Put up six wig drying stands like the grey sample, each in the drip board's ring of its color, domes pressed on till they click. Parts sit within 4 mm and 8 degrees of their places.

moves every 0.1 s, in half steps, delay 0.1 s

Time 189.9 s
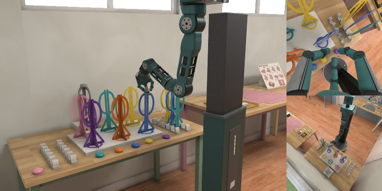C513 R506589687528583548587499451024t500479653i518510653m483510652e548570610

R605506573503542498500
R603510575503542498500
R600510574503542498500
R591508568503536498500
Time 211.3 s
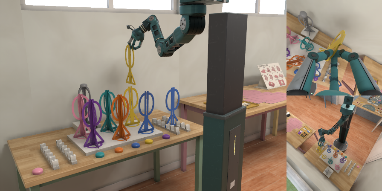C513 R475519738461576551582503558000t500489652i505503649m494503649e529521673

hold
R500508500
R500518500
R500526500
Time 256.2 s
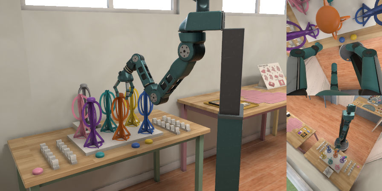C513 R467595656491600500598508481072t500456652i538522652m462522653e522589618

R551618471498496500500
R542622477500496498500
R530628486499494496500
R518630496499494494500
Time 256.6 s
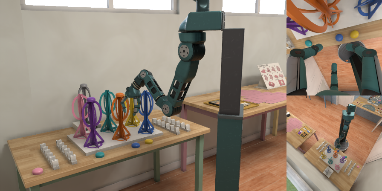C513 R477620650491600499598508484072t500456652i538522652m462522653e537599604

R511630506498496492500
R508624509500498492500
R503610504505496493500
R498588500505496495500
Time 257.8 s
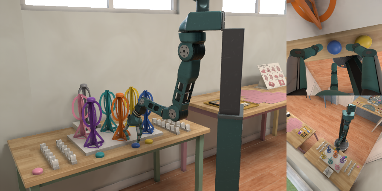C513 R479659651500600500599500489070t500457652i538522652m463521653e540601599

R503556495t500512500i490494500m511494500
R500536500t500512500i490494500m511494500
R500518500t500511500i490494500m510494500
Rt500502499i497498499m504498498
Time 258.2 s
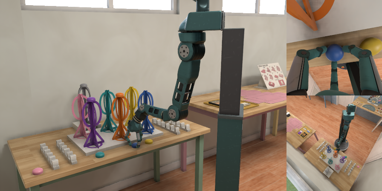C513 R479667650500600500599501489048t500469653i529517653m471516654e540601600

Rt500507497i489494496m512493495
Rt500513494i482490492m519489491
Rt500516494i480489491m521488491
Rt500515495
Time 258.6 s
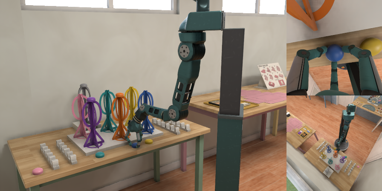C513 R479667650499600500599501489047t500469652i528516652m472516652e540601600

Ri481489492
hold
R502502500
R502482500
R502454502
R514424518500506500500
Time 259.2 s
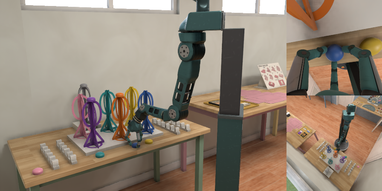C513 R479665650500600500599500489047t500469652i528516652m472516652e541601599

R531404535500512500500
R540392547500516500500
R539388551500516500500
R526384550500516498500
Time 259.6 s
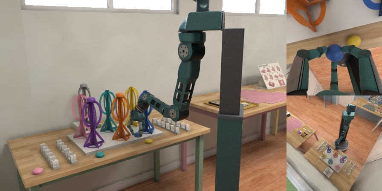C513 R485645658499600501598501481047t500469652i528516652m472516652e541600602

R514380548500516498500
R506378552502518498500
R503378555500518498500
R504380560500520500500
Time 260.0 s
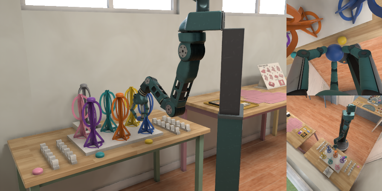C513 R488621668500600502595501469047t500469652i528516652m472516652e535595615

R506384562498520500500
R509386566498520500500
R511388567500520498500
R516398570500520498500
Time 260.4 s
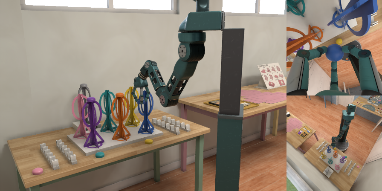C513 R490597681499600501590501456047t500469652i528516652m472516652e528583633

R519412576500518498500i480490492m521489491
R522444581500516500500i480490492m521489491
R522472581500516500500i480490492m521489491
R520500561500512500500i480490492m521489491
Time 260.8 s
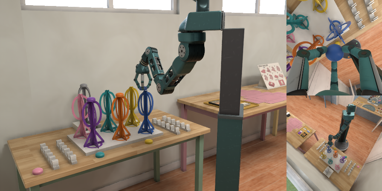C513 R494582697500600500583500445047t500469652i528516652m472516652e527570646

R514512540i480490492m521489491
R505514517502502500500i480490492m521489491
Ri480491492m521489491
Ri480491492m521489491
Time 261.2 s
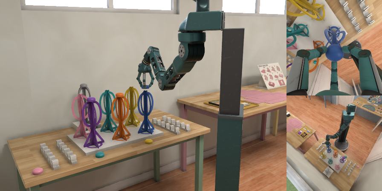C513 R496583704500600500581500441047t500469652i528516652m472516652e529569648

Ri480491492m521489491
R500502500i480491492m521489491
R500510500i480491492m521489491
R498520500i480491492m521489491
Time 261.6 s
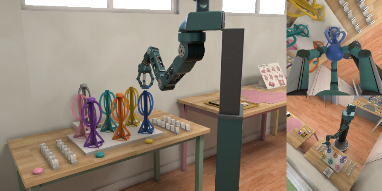C513 R496584704500600500581500441047t500469652i528516652m472516652e529569647

R498526500i480491492m521489491
R500524500i480491492m521489491
R500516500i480491492m521489491
R500510500i480491492m521489491
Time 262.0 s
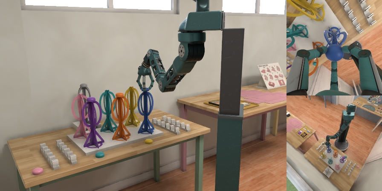C513 R496588704500600500581500441047t500469652i528516652m472516652e529571646

Ri480491492m521489491
R500502498i480491492m521489492
Ri480491492m521489492
Ri480491492m521489491
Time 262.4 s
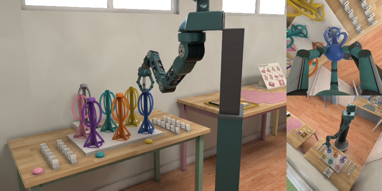C513 R496589704500600500581500441047t500469652i528516652m472516652e529572645

R500500500t500518493i476489490m524487489
R500506500t500526488i467483482m534482481
R500512500t500527488i466483481m535481480
R500516500t500526488i466483481
R500524500i466483481m535481480
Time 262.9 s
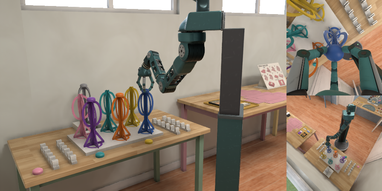C513 R496590704500600501581501441046t500470652i528516652m473516652e530572645

R500528500i466483481m535481480
R500532500
hold
hold
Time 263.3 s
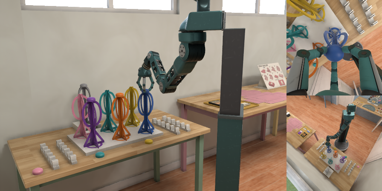C513 R496590704499600502581501441046t500470652i528516651m473516652e530573645

R500516500t500520492i474485488m527484487
R500502500t500507498i491495497m510494497
R500502500t500499500i500500501m500500501
Rt500499500i501500500m499500500
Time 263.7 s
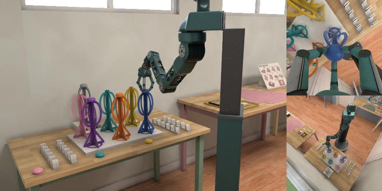C513 R496590704500600500581500441047t500469652i529516652m472516652e530572645

R502502498t500499500i501501500m499501500
Rt500498500
Rt500494500i504502500m495503500
Rt500488500i510506500m490506500
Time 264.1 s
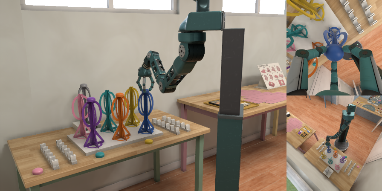C513 R496590704500600500581500441052t500466652i530518652m470517653e530572645

Ri509505500m492505500
Ri505503500
Rt500499500i501500500
R500486500
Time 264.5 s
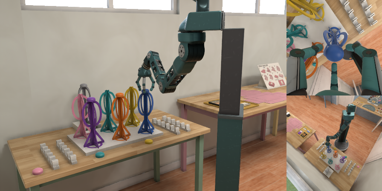C513 R496590704500600500581500441072t500456652i539522652m462522652e530572645

R500466498
R499452484502498502500
R497456456507492503500
R498476429509486504500
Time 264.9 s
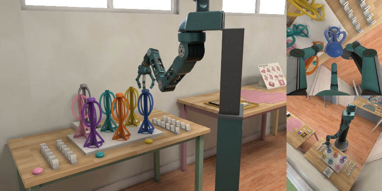C513 R496583702499600501581501442072t500456652i539522652m461522652e529571646

R503502414511484504500
R503536414508482500500
R503572422504480497500
R498600429501476496500
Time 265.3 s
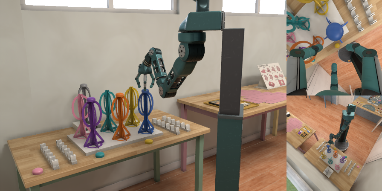C513 R496586686497600509588507452072t500456652i539522652m461522652e531583634

R495612434501474494500
R494616440501474494500
R496618448499476494500
R502622459497480496500
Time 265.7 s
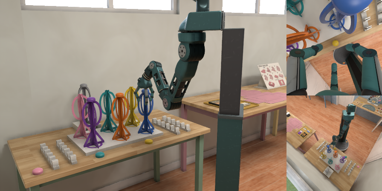C513 R495609673500600509595503469072t500456652i539522652m461522652e537595616

R509626474494482499500
R515628485492484500500
R516628491492486500500
R516618489492486502500
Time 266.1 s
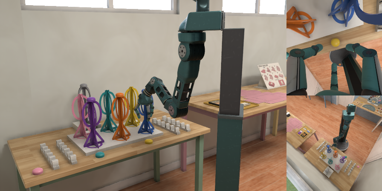C513 R497635667501600505598500481072t500456652i539522652m461522652e543600606

R514604489494488501500
R511582492496492501500
R507558495498496500500
R505534497
